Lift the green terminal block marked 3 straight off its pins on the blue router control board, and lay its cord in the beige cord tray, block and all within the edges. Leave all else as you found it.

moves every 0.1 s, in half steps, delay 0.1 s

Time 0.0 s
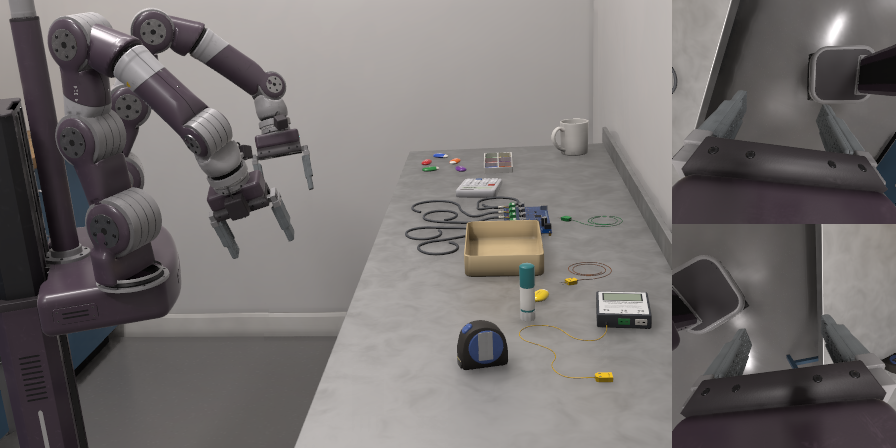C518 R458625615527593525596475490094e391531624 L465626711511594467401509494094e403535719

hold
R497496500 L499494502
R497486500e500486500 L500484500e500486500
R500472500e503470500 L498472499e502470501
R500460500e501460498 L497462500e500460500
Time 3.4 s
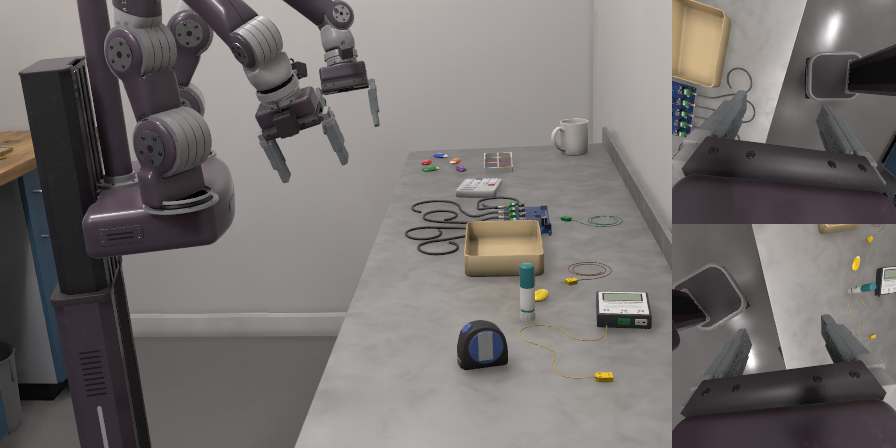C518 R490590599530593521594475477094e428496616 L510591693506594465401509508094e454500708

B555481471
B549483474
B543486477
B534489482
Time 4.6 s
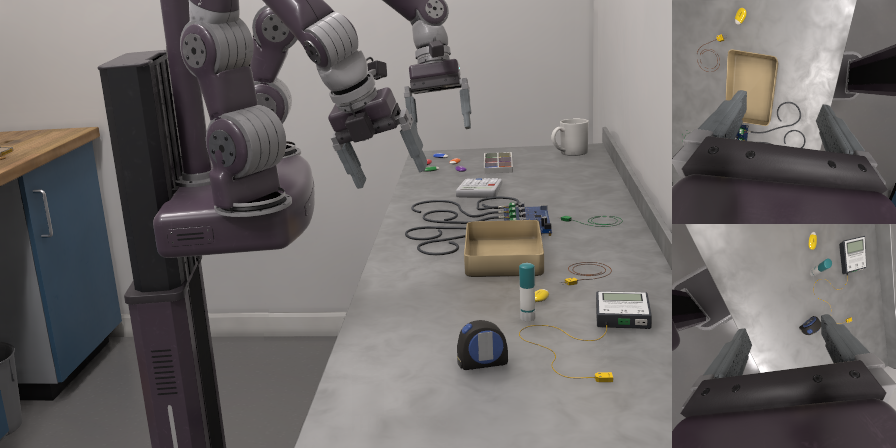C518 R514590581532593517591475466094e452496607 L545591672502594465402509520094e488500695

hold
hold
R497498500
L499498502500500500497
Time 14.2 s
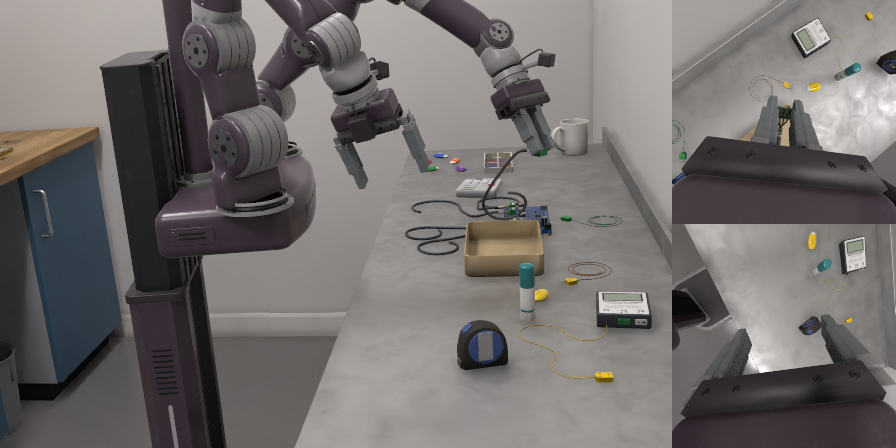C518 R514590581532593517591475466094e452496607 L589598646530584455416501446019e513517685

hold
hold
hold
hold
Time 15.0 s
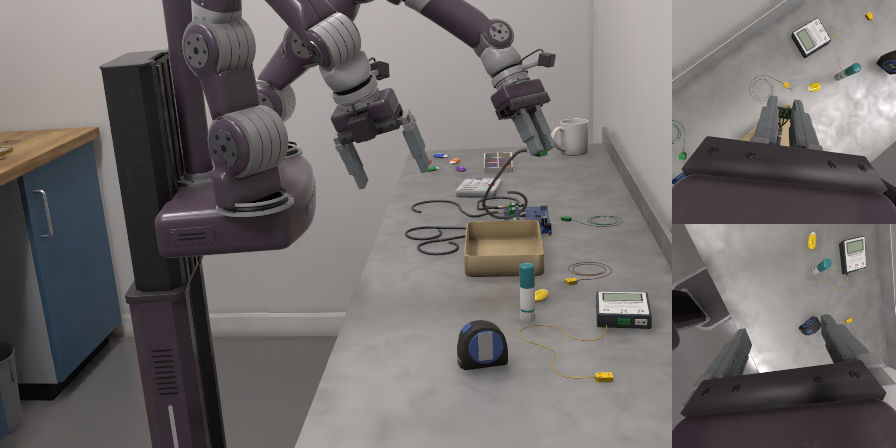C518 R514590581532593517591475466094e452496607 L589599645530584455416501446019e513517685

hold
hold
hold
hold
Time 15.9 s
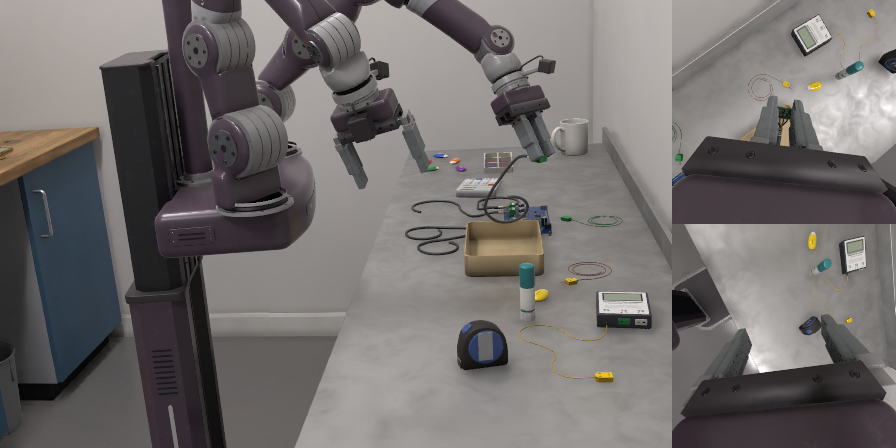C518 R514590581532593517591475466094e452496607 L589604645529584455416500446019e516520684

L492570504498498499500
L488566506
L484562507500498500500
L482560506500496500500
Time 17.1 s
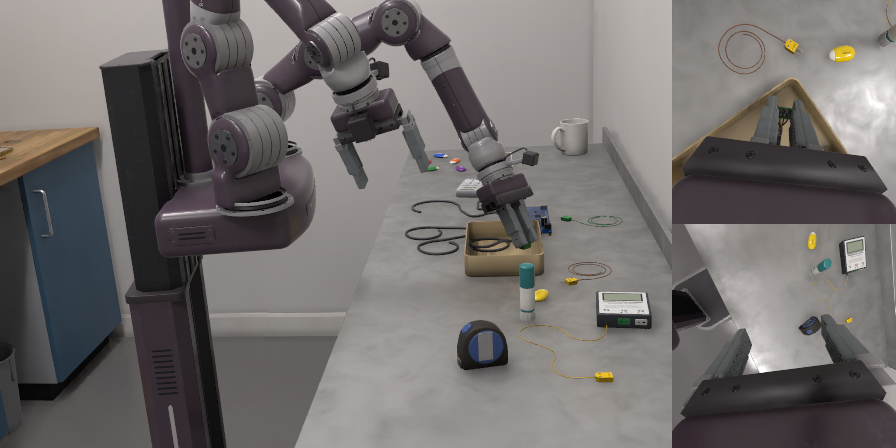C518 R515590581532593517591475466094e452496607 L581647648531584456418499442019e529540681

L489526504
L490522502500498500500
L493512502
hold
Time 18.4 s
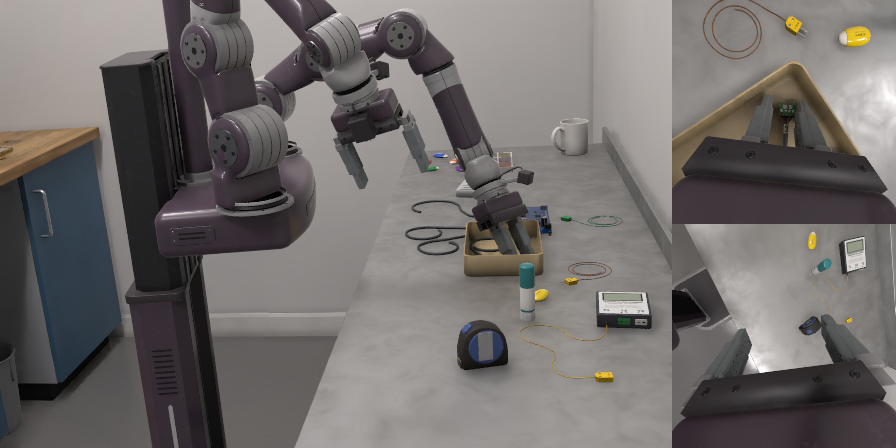C518 R514590581532593517591475466094e452496607 L580653649531584456419499442031e529542681

L486442517
L481432526501502498514
L470428540
L461430551500500500519
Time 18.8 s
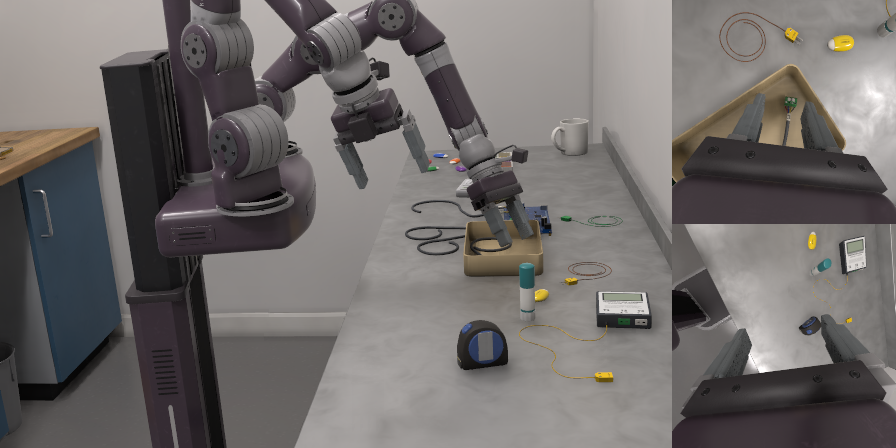C518 R514590581532593517591475466094e452496607 L577639653532584456419501442051e523529686

L455432562499500502500
L451434566499502502517
L450438565
L454444560500500503507
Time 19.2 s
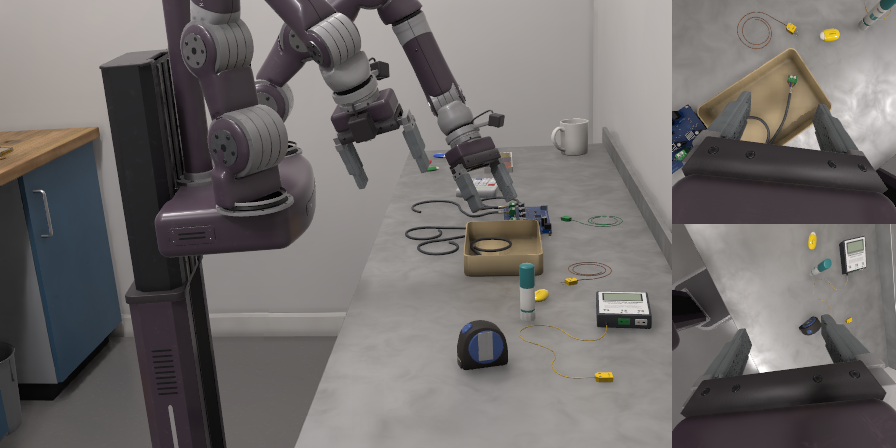C518 R514590581532593517591475466094e452496607 L567624667532584456419501442087e512515695

L464456548
L475470531
L487486516
hold
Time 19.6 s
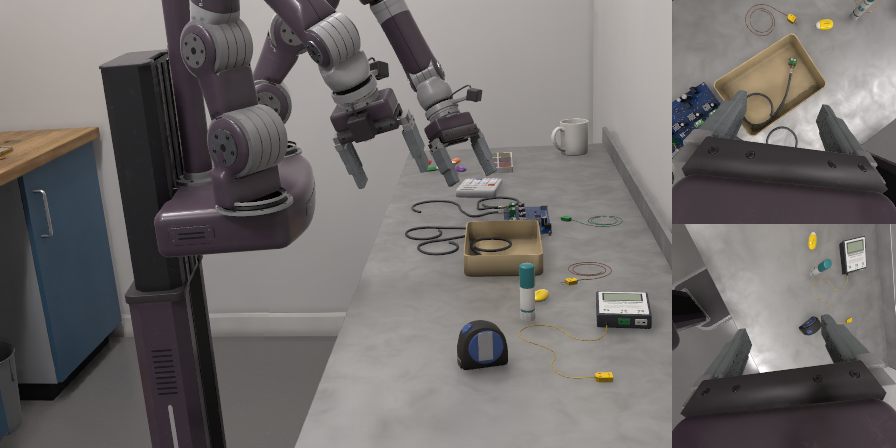C518 R514590581532593517591475466094e452496607 L561616676532584456419500442094e505510699

L497500500
hold
hold
hold
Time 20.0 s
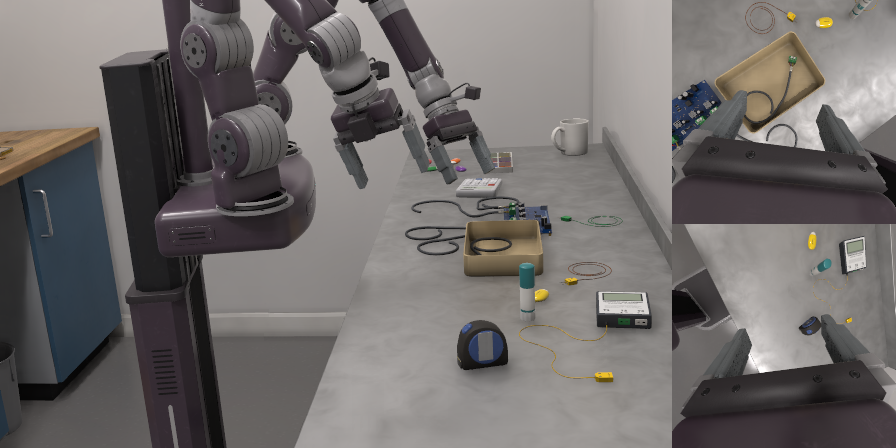C518 R514590581532593517591475466094e452496607 L560616676531584456419500442094e505510700

hold
hold
hold
hold
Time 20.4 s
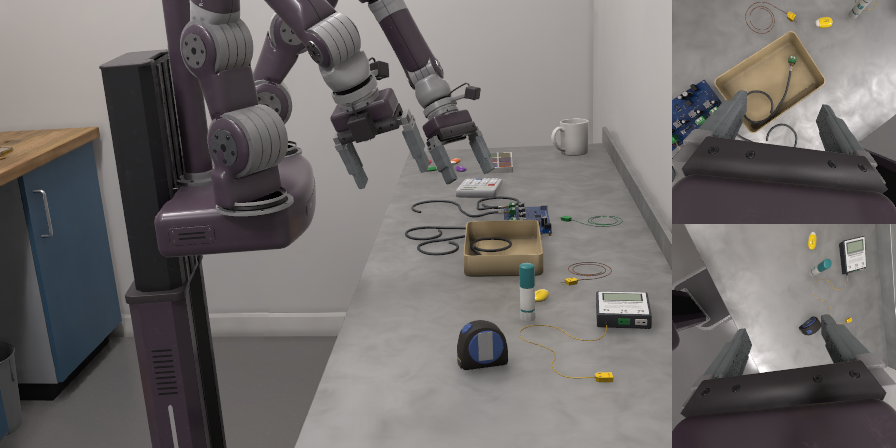C518 R514590581532593517591475466094e452496607 L560616676531584456419500442094e505510700

hold
hold
hold
hold
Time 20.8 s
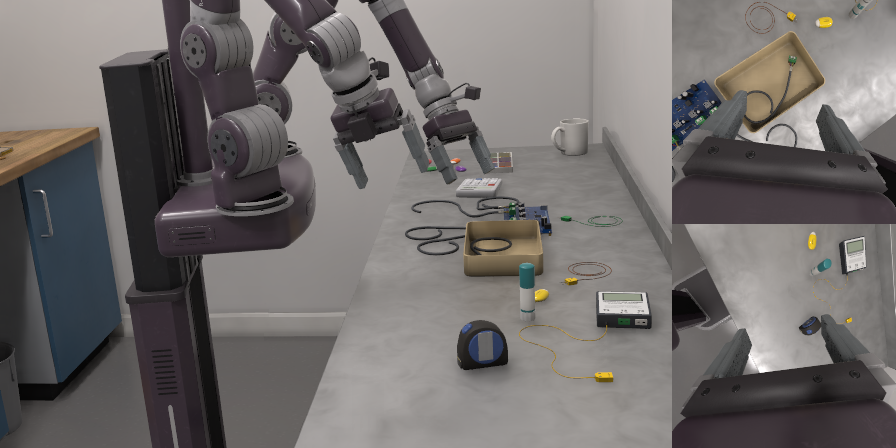C518 R514590581532593517591475466094e452496607 L560616676531584456419500442094e505510700

done
